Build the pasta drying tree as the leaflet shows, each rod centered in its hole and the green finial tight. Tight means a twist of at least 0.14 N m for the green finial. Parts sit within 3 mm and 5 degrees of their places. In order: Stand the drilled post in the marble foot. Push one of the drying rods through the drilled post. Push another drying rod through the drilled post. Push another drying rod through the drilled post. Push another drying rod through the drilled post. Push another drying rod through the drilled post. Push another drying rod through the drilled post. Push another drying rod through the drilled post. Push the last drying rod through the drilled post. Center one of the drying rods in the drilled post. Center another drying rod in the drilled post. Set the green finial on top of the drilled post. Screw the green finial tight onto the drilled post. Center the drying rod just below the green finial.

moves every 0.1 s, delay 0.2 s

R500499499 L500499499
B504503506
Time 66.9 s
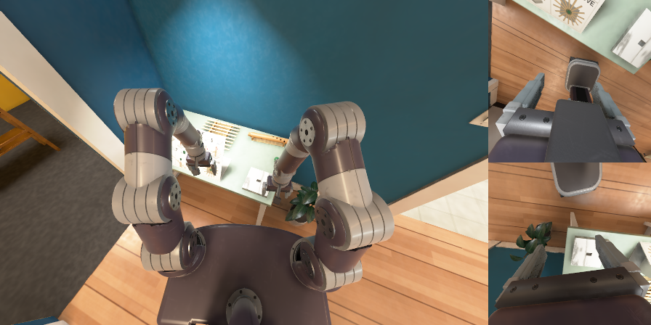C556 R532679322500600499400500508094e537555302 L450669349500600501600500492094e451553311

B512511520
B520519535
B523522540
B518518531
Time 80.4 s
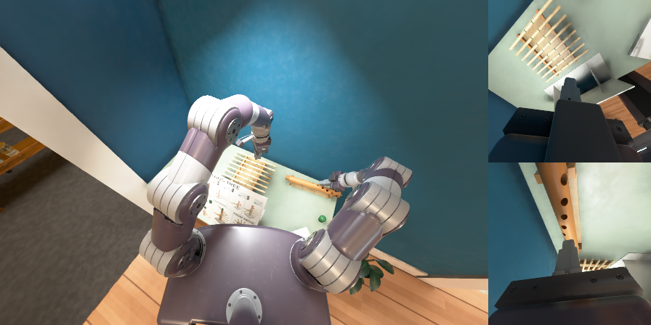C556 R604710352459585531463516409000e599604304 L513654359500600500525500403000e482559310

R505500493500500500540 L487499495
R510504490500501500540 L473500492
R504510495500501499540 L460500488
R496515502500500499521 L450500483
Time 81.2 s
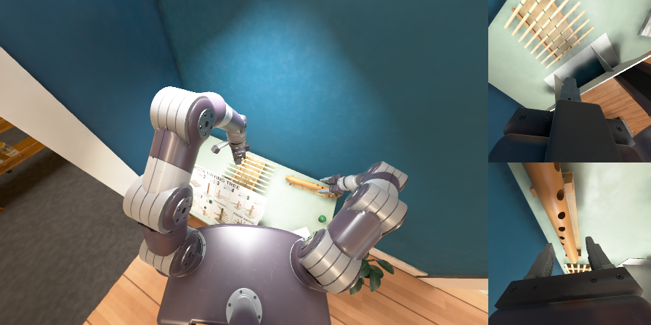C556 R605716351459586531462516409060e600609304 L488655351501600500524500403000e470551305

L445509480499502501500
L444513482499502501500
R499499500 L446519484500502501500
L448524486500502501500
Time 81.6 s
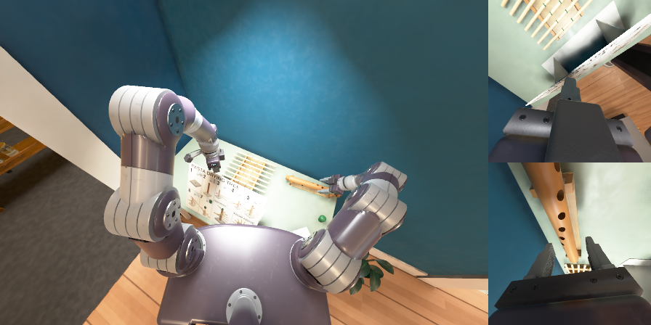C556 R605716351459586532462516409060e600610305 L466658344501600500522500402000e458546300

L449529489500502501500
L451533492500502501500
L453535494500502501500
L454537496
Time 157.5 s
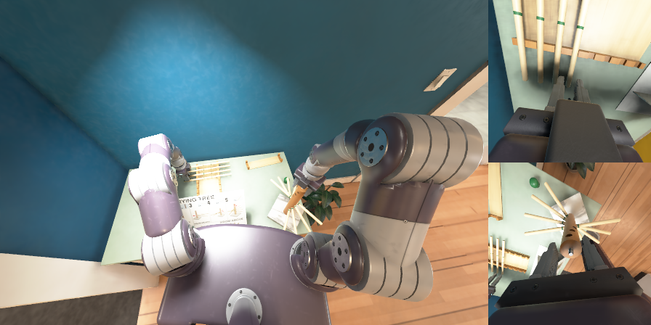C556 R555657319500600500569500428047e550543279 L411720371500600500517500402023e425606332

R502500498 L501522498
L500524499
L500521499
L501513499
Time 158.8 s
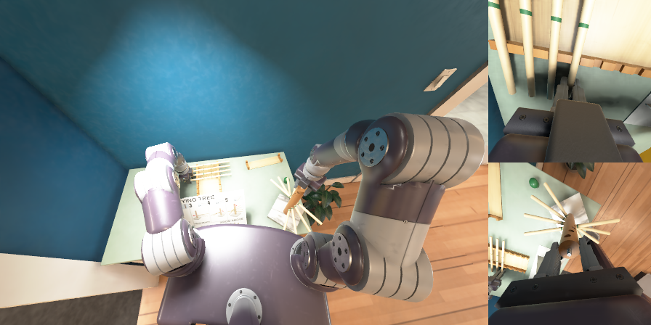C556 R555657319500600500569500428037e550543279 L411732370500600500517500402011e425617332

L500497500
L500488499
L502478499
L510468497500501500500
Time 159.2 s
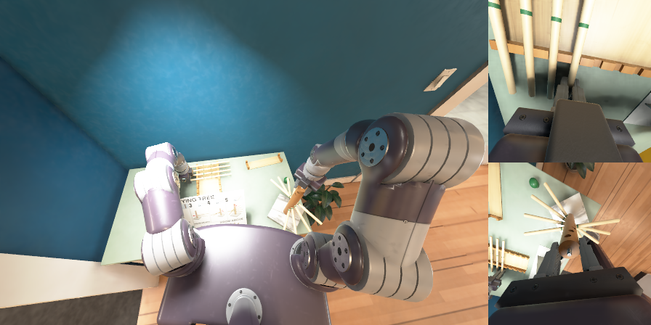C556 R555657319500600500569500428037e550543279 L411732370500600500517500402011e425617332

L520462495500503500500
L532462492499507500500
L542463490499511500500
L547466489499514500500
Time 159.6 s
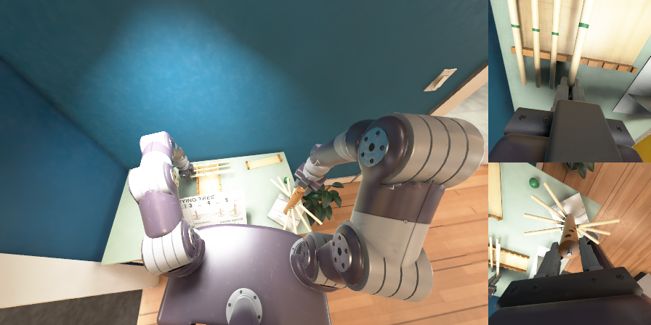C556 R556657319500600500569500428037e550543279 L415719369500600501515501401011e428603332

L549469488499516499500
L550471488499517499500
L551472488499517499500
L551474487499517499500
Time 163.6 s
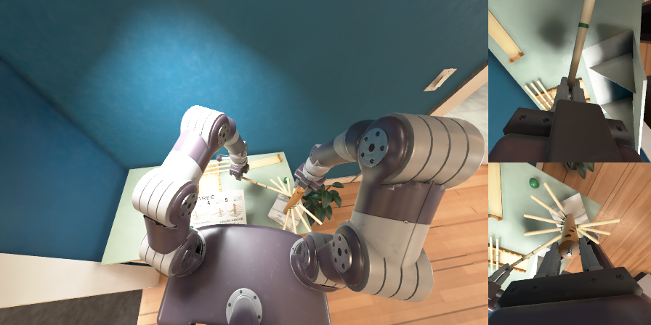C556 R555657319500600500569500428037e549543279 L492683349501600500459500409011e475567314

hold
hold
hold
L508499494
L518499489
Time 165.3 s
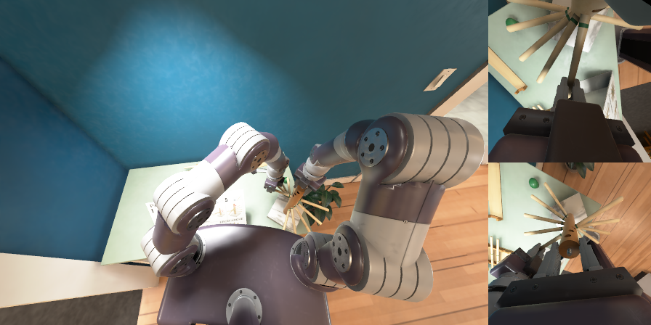C556 R555657319500600500568500427037e549543279 L529682332500600500458500409011e497570303

R499499499500511500500 L504499509500510500500
R499499498500513500500 L506500510501512499500
R499499498500514500500 L508500512501515499500
R498499498500515501500 L509499513501516500500
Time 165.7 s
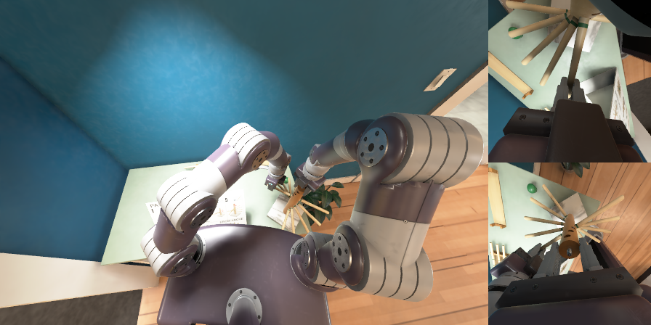C556 R555657319500600500561500421037e549543279 L531682334500600499450499413011e498572305

R498499499500515501500 L510499512501516500500
R498499499500514501500 L511499511501515499500
R498499498501510501500 L508499508501512499500
R498499498501506500500 L505499504502507499500
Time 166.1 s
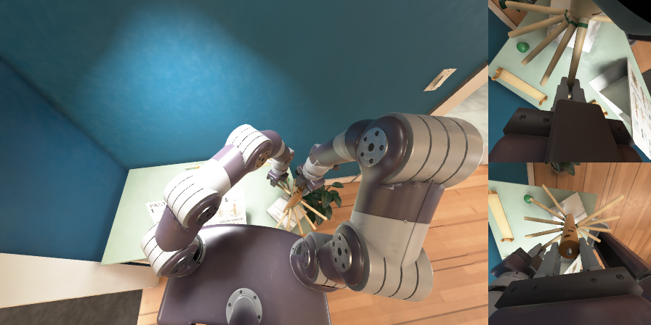C556 R555657319500600500539500408037e549543279 L535682340500600499430499428011e499576308

R498499498500500500500 L500499500501501499500
R498499498500496500500 L497499497501498499500
L497499497500498500500
L498499498500499500500
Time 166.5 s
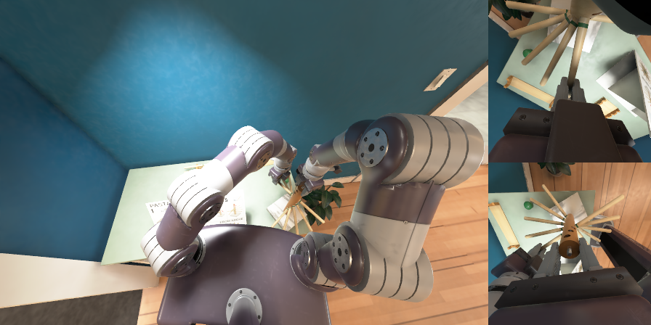C556 R555657319501600500530500405037e549543278 L538682342500600499424500436011e500577308

hold
hold
R499499499500499500510 L499499499500500500512
hold
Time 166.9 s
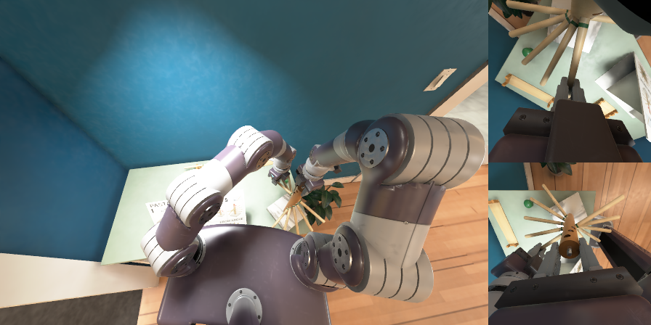C556 R555657319500600500532500405037e549543278 L537682342501600500425500433011e500577308

hold
hold
L499498499
L499489499
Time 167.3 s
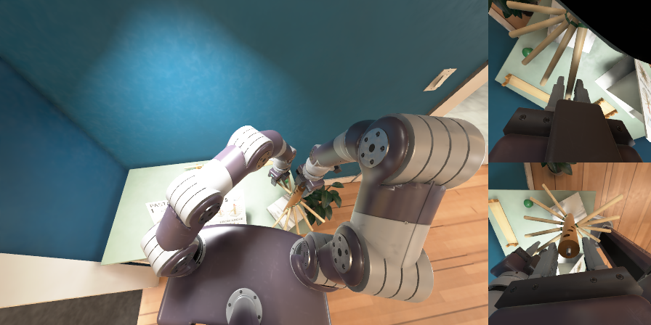C556 R555657319500600500533500406047e549543278 L537682342500600500425500433023e500577308

L497478500
L487472502500498500500
R498499499500499500500 L474472506500495500500
R498498499500494500500 L459482510500492500500
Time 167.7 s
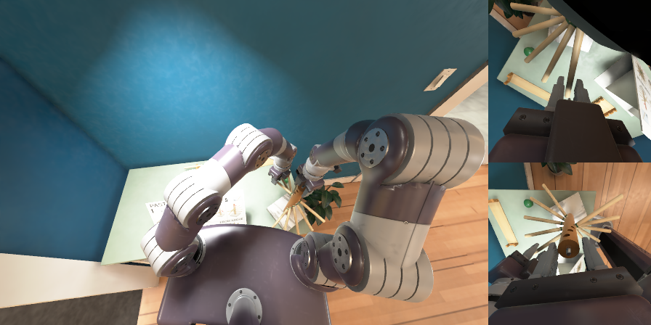C556 R555657319500600500533500406047e549543278 L537679342500600500425500433023e499573307

R499498500500487500500 L447493514500489501500
R499498500500481500500 L442504515500486501500
R499498500500477499500 L442512515499485500500
R500497500500475499500 L443516514500484500500
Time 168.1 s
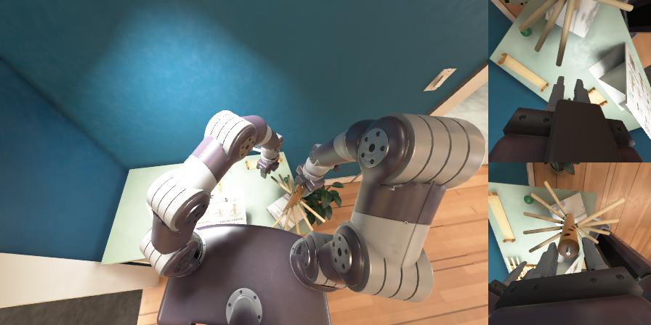C556 R555657319500600500540500408047e549543279 L523670346501600500432501427023e488565308

R500497500500476500500 L444518514500483501500
R500498500500481500500 L443519514500482501500
R500498500500486500500 L443519514501481501500
R499498499500492500500 L443519514501481501500
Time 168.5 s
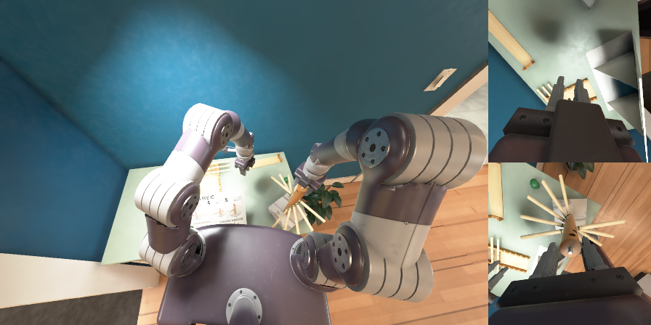C556 R555656319500600500569500428047e549542278 L499676353501600499451500413023e476565314

R499499499 L444519514500482501500
L443519515500483501500
L443519515501483502500
L444519514501484502500
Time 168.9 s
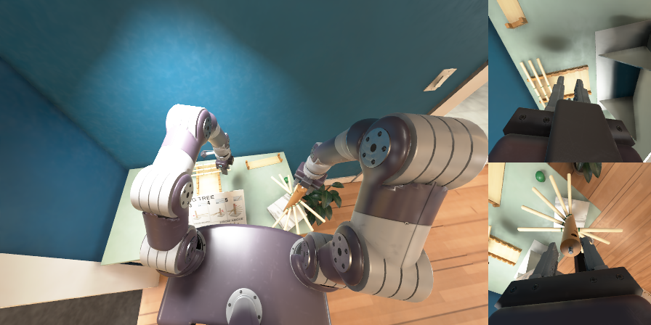C556 R555656319500600500581500442047e550542278 L474684360501600499477500403023e463571322

L444519514501486501500
L444520515501487501500
L445521514500489501500
L445523514500492501500
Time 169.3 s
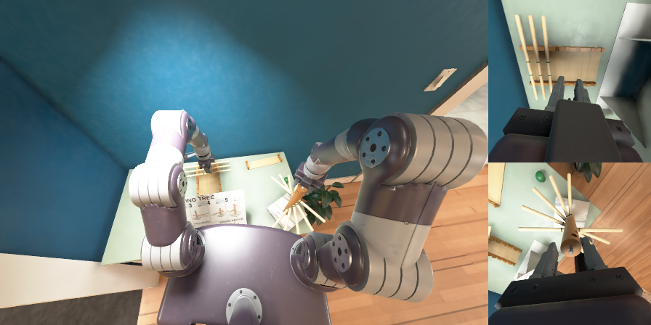C556 R555656319500600500581500441047e550542278 L446694368501600500504500400023e448579328

L446526514501495501500
L451529513
L457532511
L472532507
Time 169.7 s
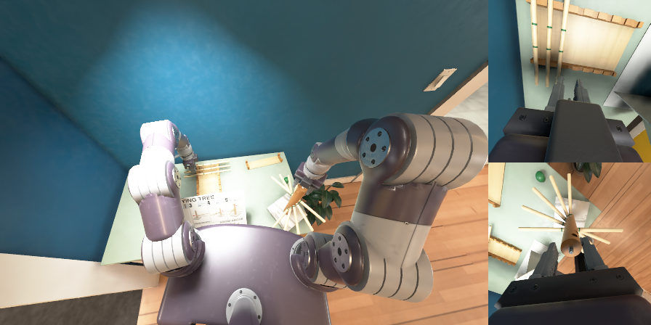C556 R555656319500600500581500441047e550542278 L422704374501600499517499401023e433593332

L488527502
L496516500
L500506500
hold
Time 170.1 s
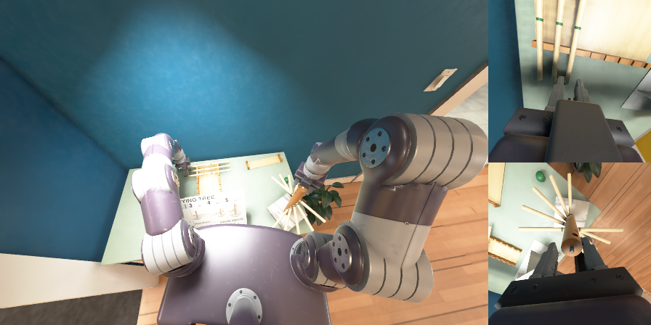C556 R556656319500600500581500441047e550542278 L410718378501600499518499402023e426609333

L500500500
hold
hold
hold
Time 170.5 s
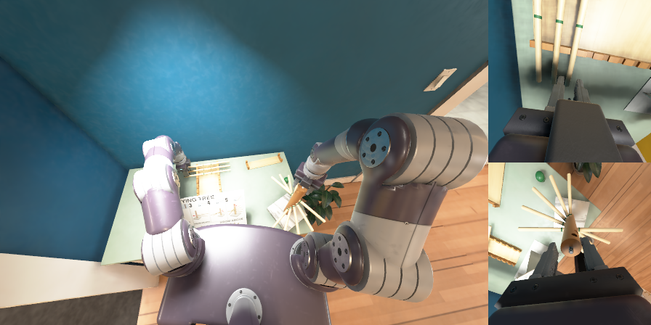C556 R555656319500600500581500441047e550542278 L409720378500600500517500402023e425611334

hold
L502498499
R502500499
hold
hold
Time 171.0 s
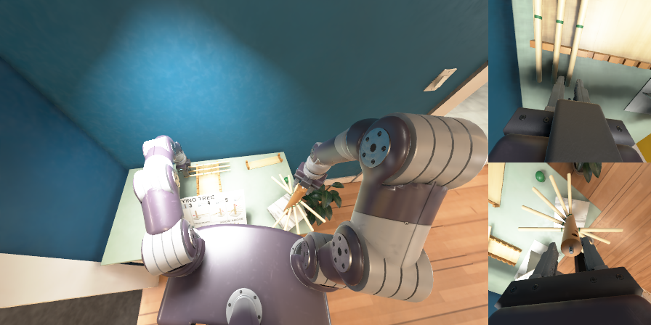C556 R555656319500600500581500441047e550542278 L410720378500600500517500402023e425611334

hold
R501499498 L501512499
R502499497 L501524499
L501526499
L500522499
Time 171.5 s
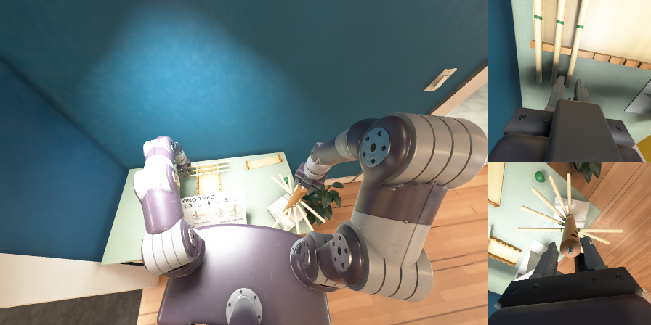C556 R556656319500600500581500441047e550542278 L409720378500600500517500402023e425613334

L500513499
L500505499
hold
hold
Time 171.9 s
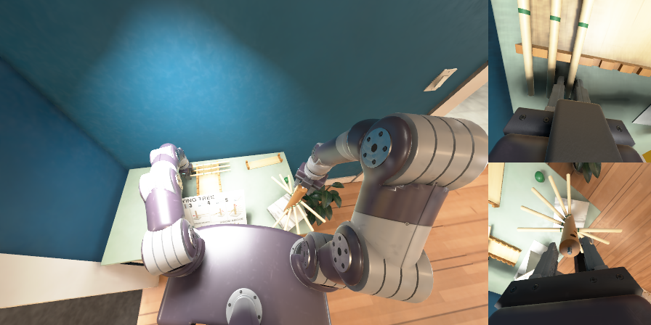C556 R556656319500600500581500441047e550542278 L410731378500600499517499402023e426623333

R501499499
hold
R501499499500500500460 L501499499500500500477
R501500499500500500460
R500500499500500500460
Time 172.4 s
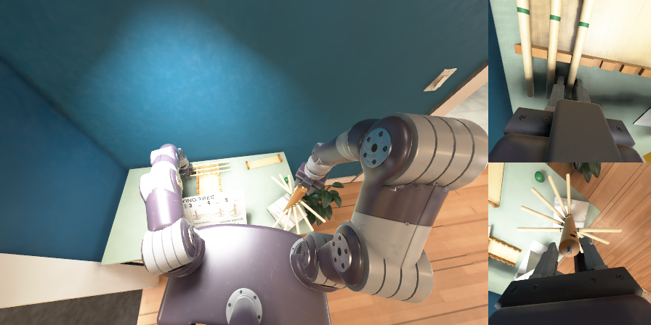C556 R556656319500600500581500441047e550542278 L410732378500600500517500402023e426624333

R500500499500500500490
R501500499500500500490 L500497499
R501500498500500500490 L501487499
L503476499
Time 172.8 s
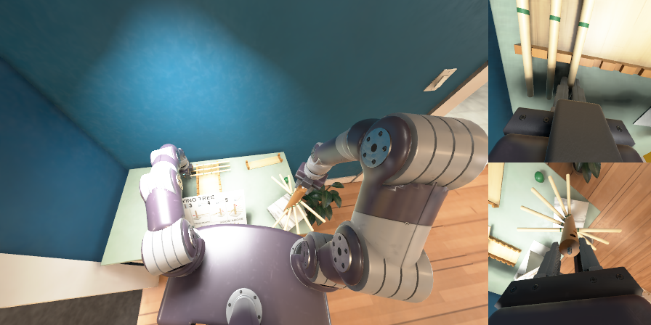C556 R556656319500600500581500441037e550542278 L410732378500600500517500402011e426624333

L512466495500502500500
R501500499 L522459491500504500500
L534457488499509500500
L543458485499513499500
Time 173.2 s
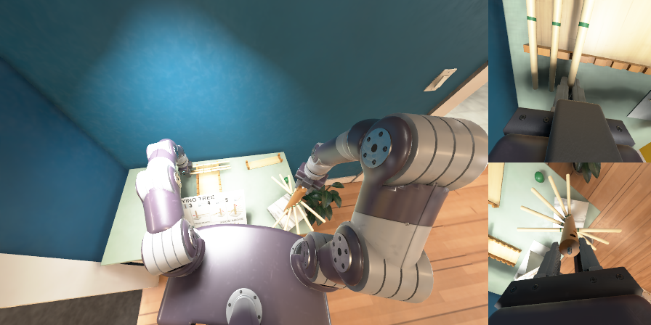C556 R556656319500600500581500441037e550542278 L412723378500600501516501401011e427613334

L547462483499516499500
L549465482499518499500
L551466482499519499500
L551468482499519499500
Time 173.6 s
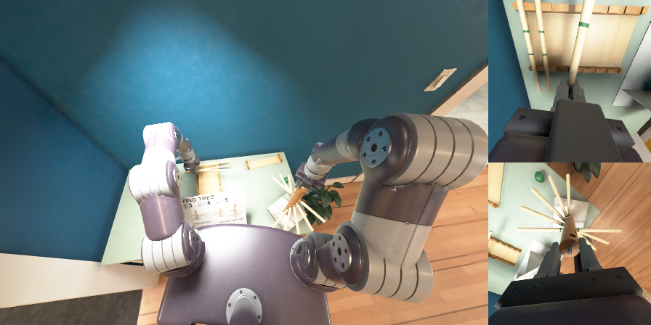C556 R556656319500600500581500441037e550542278 L429705372499600501498501400011e437591332

L551469482499518499500
L552469481499516499500
L552470481499511500500
L551471481499506500500
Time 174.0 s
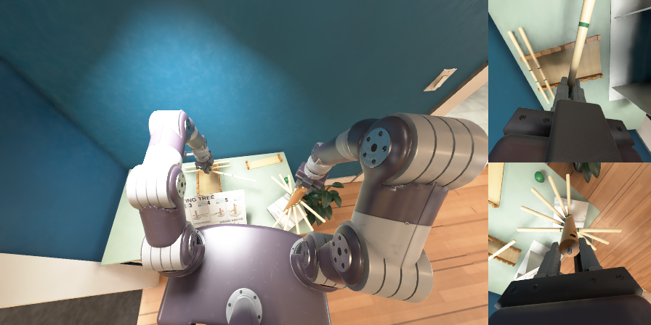C556 R556656319500600500581500441037e550542278 L448693365500600501474501404011e451576325

L552474481
L550479481
L541486483
L529494487
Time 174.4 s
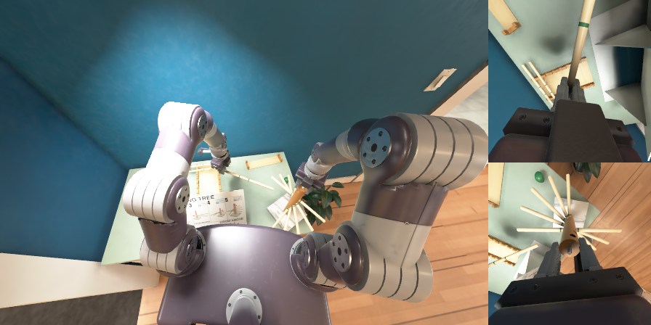C556 R556656319500600500581500441037e550542278 L473679356499600501460500408011e464565316

L517498493
L508499496
L503499498
hold
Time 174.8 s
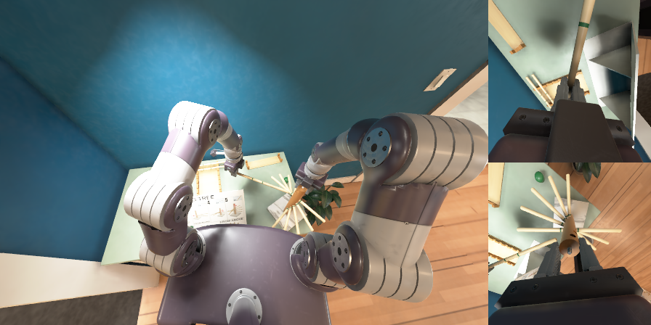C556 R556656319500600500581500441037e550542278 L487675350499600500460500408011e471562312

L501499499
hold
hold
hold
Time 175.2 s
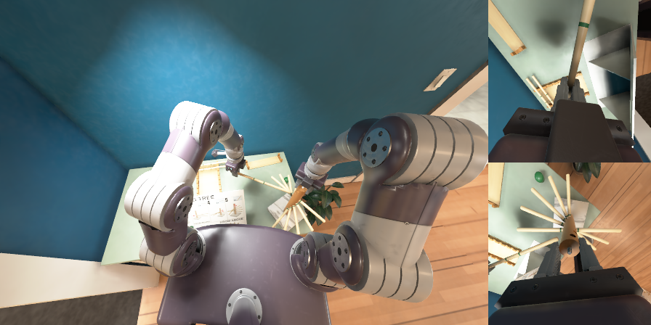C556 R556656319500600500581500441037e550542278 L488675350500600500460500408011e472562312

hold
hold
L499500498
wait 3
L503498498
L506497497
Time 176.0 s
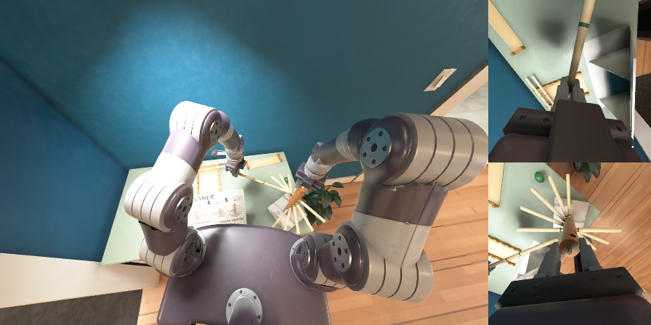C556 R556656319500600500581500441037e550542278 L488676350500600500460500408011e472562312

L506498497
L505499497
L503499497500500499500
L502499498
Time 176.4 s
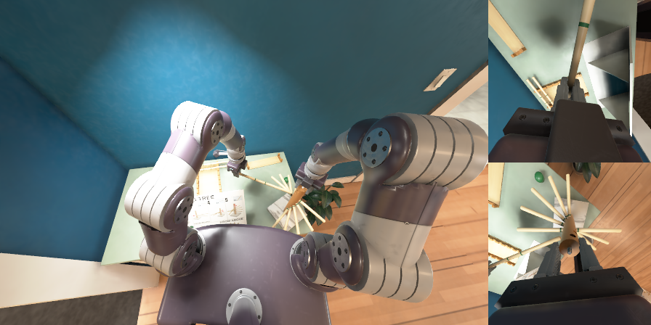C556 R556656319500600500581500441037e550542278 L489675349500600500460500408011e473562311

hold
L502499498
hold
L502499498
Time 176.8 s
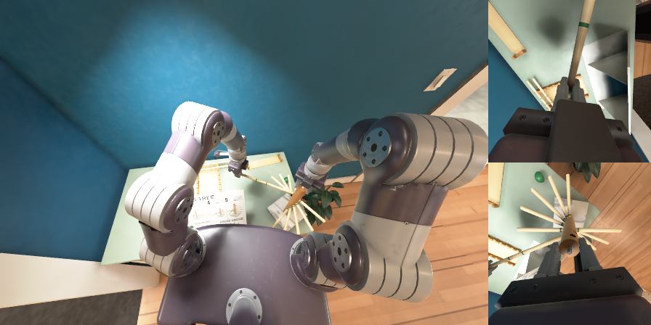C556 R556656319500600500581500441037e550542278 L491675349500600500460500408011e473562311

L503500498
L504500497
L505499496
L506499496
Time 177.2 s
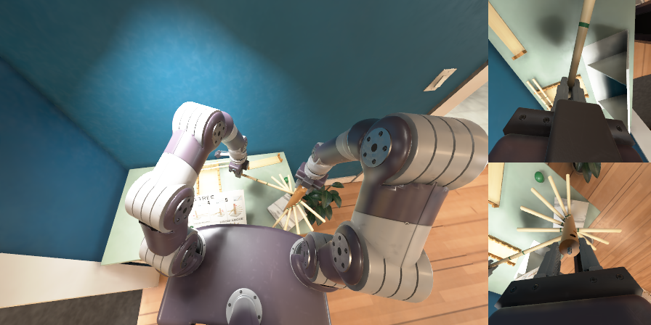C556 R556656319500600500581500441037e550542278 L492675348500600500460500408011e474562311

hold
hold
L504499498
hold
